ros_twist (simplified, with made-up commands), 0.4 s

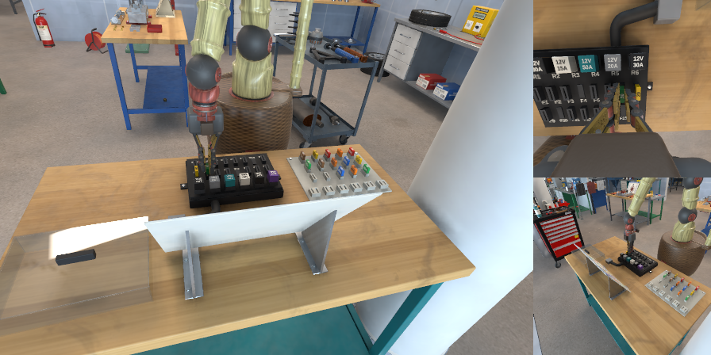R 445 -168 78, 1 0 -100, 13 -99 1, 8. Camera 1174 -133 606, -77 16 -61, 13 99 9

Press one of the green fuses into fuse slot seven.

twist: {linear: {x: 0.000, y: 0.001, z: -0.017}, angular: {x: 0.00, y: 0.00, z: 0.00}}
gripper: {position: 0.000}
